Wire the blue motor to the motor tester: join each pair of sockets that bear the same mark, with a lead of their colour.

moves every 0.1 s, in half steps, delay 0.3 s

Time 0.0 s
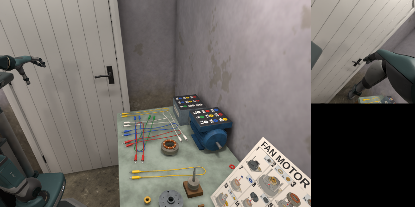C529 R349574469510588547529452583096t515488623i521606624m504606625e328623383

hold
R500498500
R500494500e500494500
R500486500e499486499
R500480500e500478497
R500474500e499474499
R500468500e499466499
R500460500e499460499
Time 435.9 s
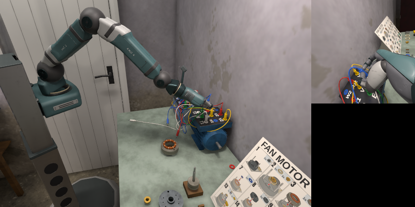C529 R566602425576548543544511411001t515535606i518557608m506545562e445517442

R508522491t500514492i503484489
Rt500510494i502488492
Rt503506498i501493495m500500499
Ri498496497
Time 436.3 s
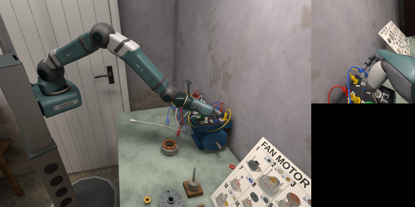C529 R571609421579545541545503411000t512536605i520556608m506545562e452528440

Rt505506498i496498498
Ri499494496m500500501
hold
Ri501492495
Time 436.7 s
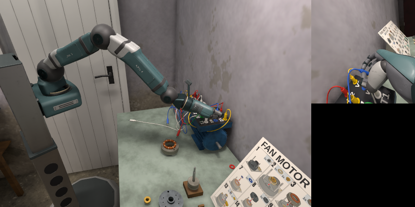C529 R571609421579545541544503410000t513536605i520557608m506545562e452528440

hold
R503502506506502497500
R509506514513504493500
R516512524518504490500
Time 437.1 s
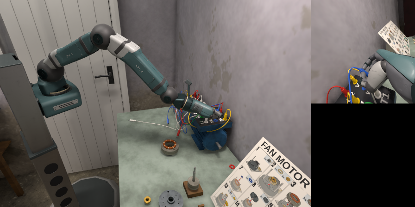C529 R571609421579545541544504410000t514536605i518557608m506545563e452528440

R521516530523504489500
R517520523520504491500
R509522511511502494500
R501522504
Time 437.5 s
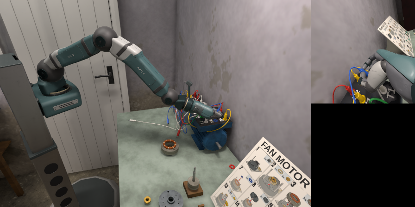C529 R575611426583533544542513410000t514536605i518557608m506545563e454532441

R499520501501500499500
R500514500t504508497
R500510500
R500508500
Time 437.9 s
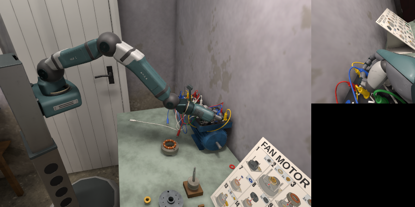C529 R575615427584530545542516411000t515535605i518557608m506545563e456537442

Rt503509496i502490495
Rt502511495i502489494
Rt503513494i503487492
Rt503515492i504485490
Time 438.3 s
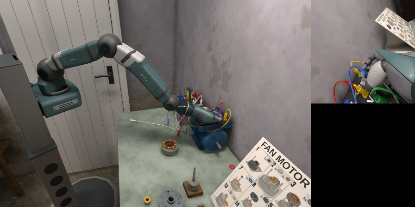C529 R575616427584530545542515411000t517536606i518557608m506545563e456538442

R499498501t503517491i504483489
R499492501
R499488501t503515492i504484490
R500486500t502511494i502488493m500500499
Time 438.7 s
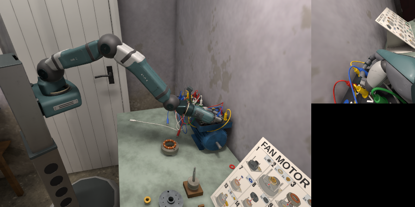C529 R575616427584530545542516411000t517536606i518557608m506545563e456537442

R501490501t502508496i502491495
hold
Rt502508496
Rm500500501
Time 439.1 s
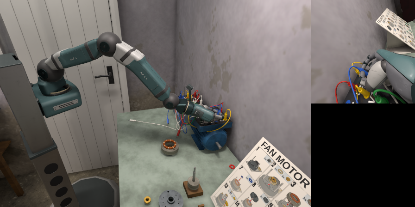C529 R575614427584530545542516411000t516536606i524556609m506545562e455536442

hold
hold
hold
R500502497499500496500
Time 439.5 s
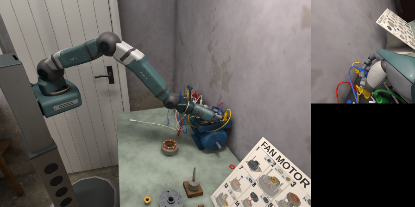C529 R575614427584530545542516411000t517535606i519556609m506545563e455536442

R500504494497500489500
R500512497497500489500
R499518499
R500516500500500497500
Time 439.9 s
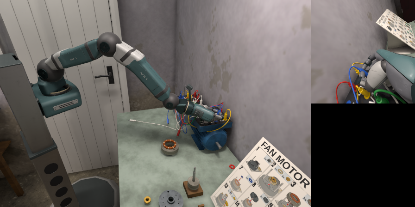C529 R575614427585528544542513410000t517535606i519556609m506545563e456537442

R501510499t501509495i501491494
R500508500t502511494i502489493
Rt502513493i503488492
Rt502515492i502486491
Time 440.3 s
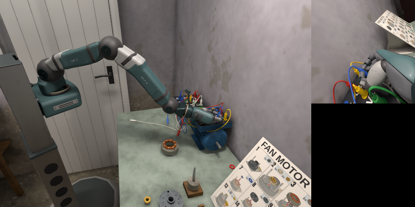C529 R575616427586525544543511410000t517535606i519556609m506545563e457540441

Rt502516491i502485490
Rt502518490i504484489
R500506503
R500508503t502517490
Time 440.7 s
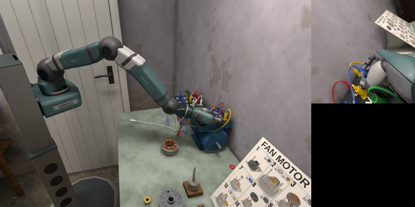C529 R575617426586525544543511410000t518535606i518556608m506545563e457540441

R500510503
hold
hold
hold
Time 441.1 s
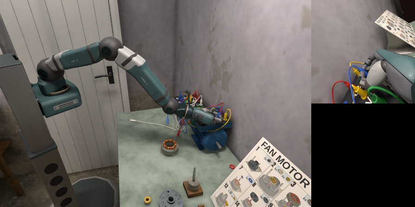C529 R576617426586525544543511410000t518535606i519556608m506545563e457540441

R497506503497498503500
R494506503493498504500
R492506503490496504500
R492506503490496504500
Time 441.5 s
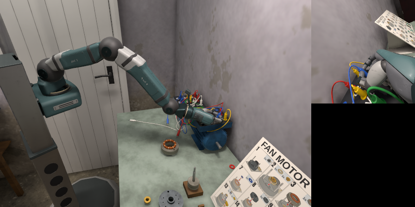C529 R575617426586526544543510410000t518535606i519556608m506545563e457540441

R493504501490496504500
R492504500489496506500
R492504500489496506500
R490506501492498506500
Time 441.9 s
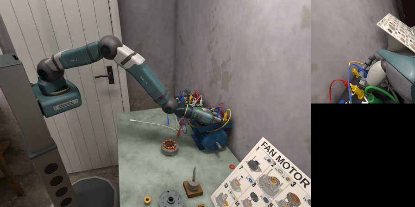C529 R574617426584533543544504410000t519535607i518556608m506545563e456538441

R493508501
R496510501499500501500
hold
hold
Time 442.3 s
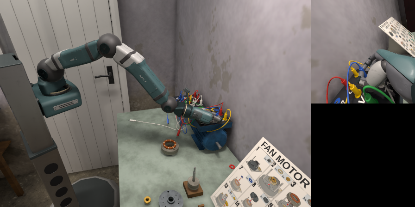C529 R573617425583537542546501411001t519535607i518556609m506545563e456537441

hold
R496506501
hold
hold
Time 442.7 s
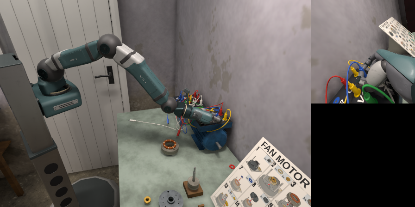C529 R573618425582537542546500411001t519535607i518556609m506545563e456538441

R497508500t501521487i504481486
R497512500t502523485i505479484
R499518501
R499522501t501523485
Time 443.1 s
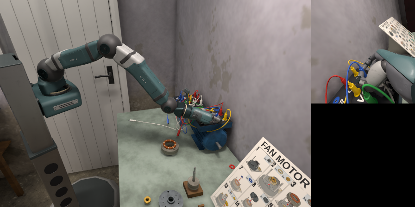C529 R573618425583537542546500411001t519535607i519556609m506545563e456538441

R499524501
R499526501
hold
hold
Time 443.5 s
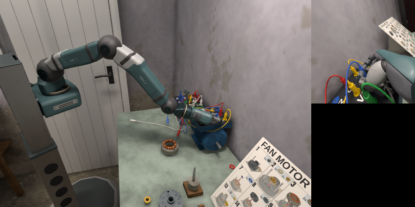C529 R573619425583537542546500411000t521536606i519556608m506545563e456539441

R500528503
hold
R499528501
R499530501
hold
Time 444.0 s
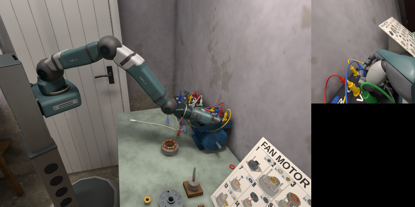C529 R573619426583537542546499411000t522536606i519556608m506545563e457539441

hold
R504504499500500500500
hold
hold
hold
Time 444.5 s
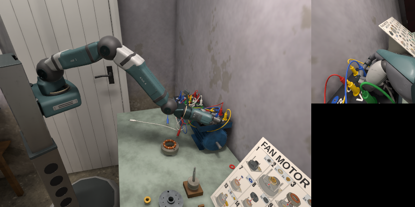C529 R573619425583537542546499411000t522536606i519556608m506545563e457539441

R501502499500500500500
hold
hold
hold
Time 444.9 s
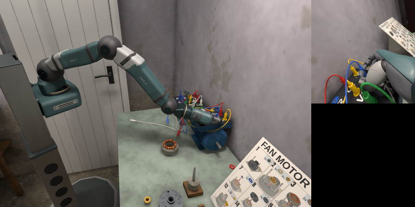C529 R573619425583537542546499411000t521536606i519556608m506545563e456539441

hold
R500512500501500501500t499520488i504482487m500500501
R499526501503500503500t498510495i502492494m500499505
R499532501t497498499i500504498m500499508
Rt496494501i499508499m500501507
Rt495494502i498508501m500500506
Rt496496500i499505501m500500503
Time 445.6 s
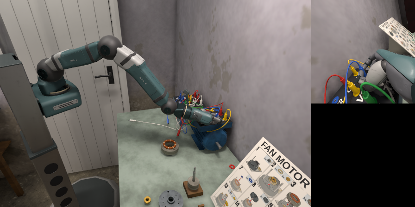C529 R573619425583536542546499411000t522535606i519556608m506544566e457540440

Rm500500503
Rm500500504
R501500504499498507500i500499500
R503484506493496516500t500501500m500501505
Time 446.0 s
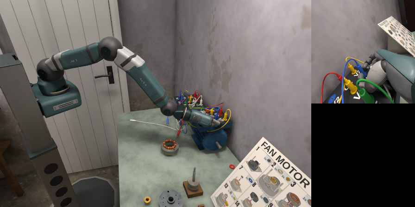C529 R573621425583538542546499411010t517529607i518564608m506543571e457540440

R504468507487492518500m500501504
R501456507486492520500t501502500m500501500
R500460506487492518500m500500498
R501472504490494516500t501501500
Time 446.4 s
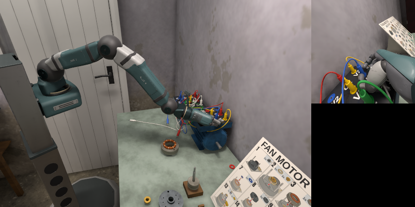C529 R573619425578547542548499412010t516529606i518564608m506544576e455535441

R501484501493496510500
hold
hold
hold
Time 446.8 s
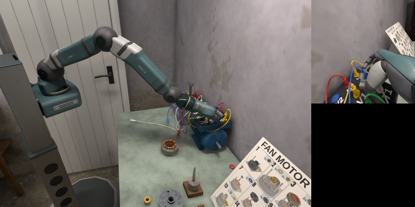C529 R573613426570558542552498415008t517530606i518563608m506544574e453529442

hold
hold
R499500501
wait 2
Rt500501500i500499500
Rt500504500i500495500
R501500499
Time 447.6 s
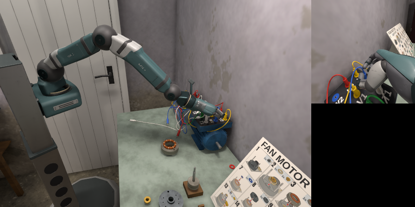C529 R573613426570559541553498415007t517531606i518563608m506544574e453529442

R503500497t501504500i501495500
Ri501495500
R500500497t500502500i500495500
Rt500497500i501495500
Ri501495500
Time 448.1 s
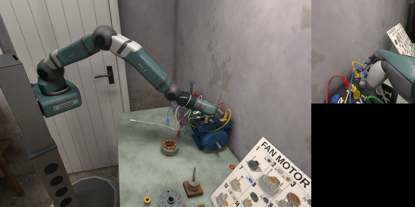C529 R573613426570559541552498415000t518535607i519556608m506544574e453529441

Ri501495499
Ri500495499
Rt500503499i500498499
Rt500509497i501494496m500500498
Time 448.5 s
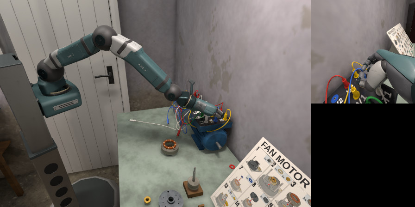C529 R573613425570559541552498415000t518532607i520550608m506544574e453529441

Rt501515493i502489492m500500497
R500502503t502522487i504482485m500500497
R499504504t502519489i504484487m500500497
R499508504t501514492i503487490m500500497
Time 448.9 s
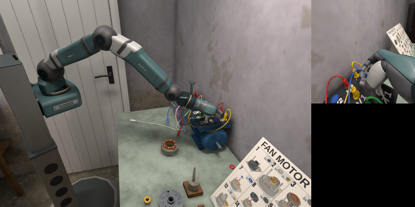C529 R573613426570559541552498415000t519537606i520548607m506544572e453529441

R499516504t500511495i502490493m500500497
R500522503t501514493i503488491m500500497
R501528501t501516491i503486489m500500497
R503534503500500503500t502518489i504484487m500500497
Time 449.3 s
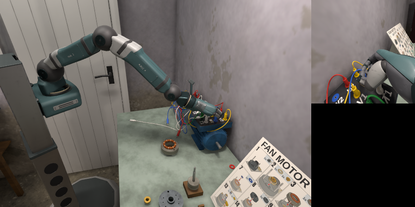C529 R573613426570558541553497415000t519538605i520548606m507544568e453530442

R503534503t502521487i504482485m500500497
R501536504t503522485i505480483
R501540504t503523485m500501498
hold
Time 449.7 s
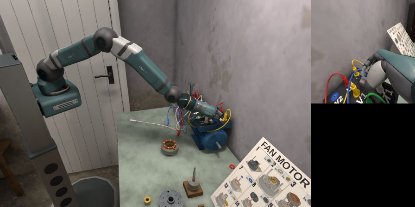C529 R573615426570558541553497415000t519538605i520548606m507544565e454532441

hold
R506506500500500500500
hold
hold
Rt503523484
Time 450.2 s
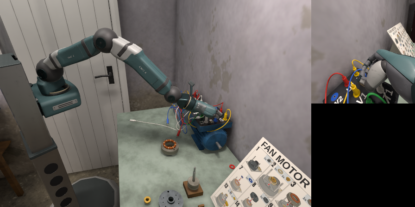C529 R573615426570558541553497415000t519539605i520548605m507545563e454532441

Ri505480482
hold
R503502500
hold
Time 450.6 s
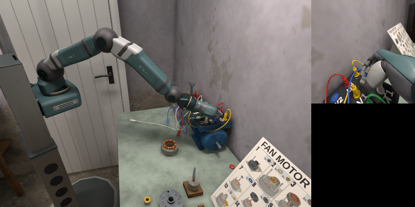C529 R574614426570558541553497415000t519539605i520548606m507545563e454532441

hold
hold
R500500500
hold
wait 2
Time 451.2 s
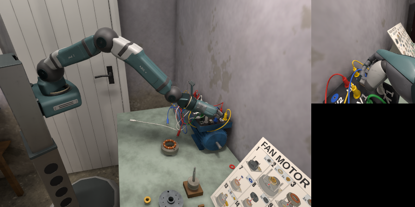C529 R574614426570558541553497415000t519539605i520548606m507545563e454531441

Rt503523484
R501512501t502521486i504482485m500500501
R499532504500500503500t501510495i502494494m500498503
R497540506501500504500t499497500i498510500m500500506
R499540504t499491503i498516502m500499506
Rt499489505i498517504
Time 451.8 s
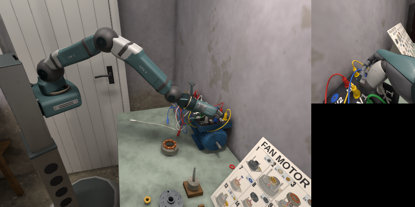C529 R574614426571557541553496415000t519539605i520548606m507545563e454532441

Rt499491504i498513504m500500502
Rt499497500i498508503m500500505
Rt500501499i500499501
Ri500497500
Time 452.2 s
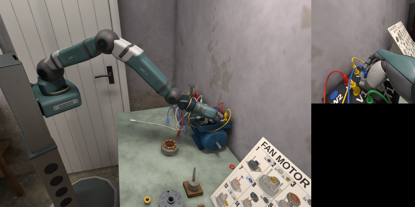C529 R573620427569559542553498415010t518529608i518565607m507543570e455534441

Ri500497499
R500494500t500501499
R497482500i500499500
R487464493
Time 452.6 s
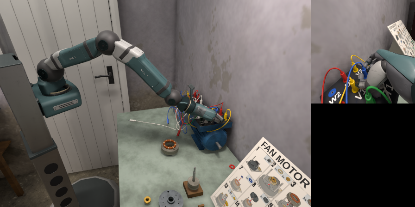C529 R573620427569559542553498415009t518530607i517565608m507543574e455534441

R470448482500504500500
R456446482496500504500
R452458492484494513500
R462476504477486517500
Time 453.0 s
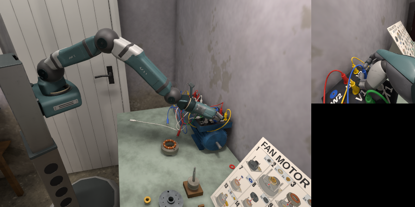C529 R572614426570559541552498415008t518531606i518564608m507543574e452528441

R473492513473482518500
R479500518475480520500
R482500521475478520500
R482500521476478518500
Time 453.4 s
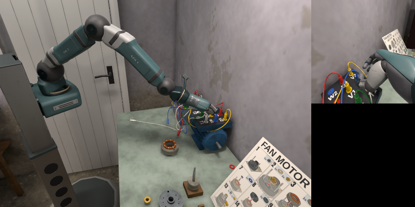C529 R562607425560571537559491420008t518531606i518564608m507543574e446518442

R480502520476478518500
R480502520476476518500
R480502520476476518500
R482502521477476517500
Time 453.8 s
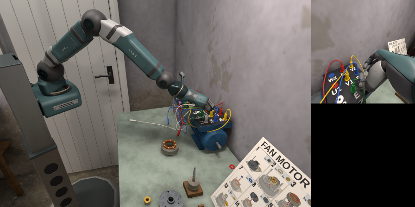C529 R557608428546583532571487431008t518531606i518564608m507543574e444514443

R482500521477474517500
R482502521479474518500
R482502521479474518500
R483504520479474516500
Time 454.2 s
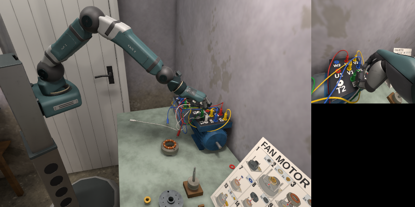C529 R553609432529593523584487447008t518531606i518564608m507543574e442512445

R480506520479472516500
R480510520480472517500
R482510521482472516500
R482512521482472516500
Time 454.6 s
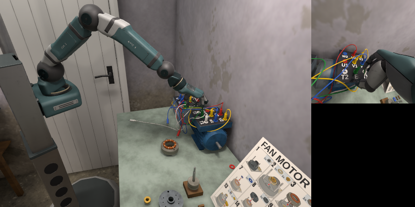C529 R548610435514598512594491467008t518531606i518564608m507543574e441510447

R480512520482470516500
R480512520483470514500
R482512521483470514500
R480512520483470514500
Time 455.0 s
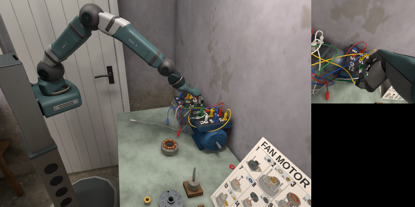C529 R543612439501600499599499488008t518531606i518564608m507543574e441510449

R480512520484470516500
R479512521484468516500
R479514521486468514500
R480514520486468514500
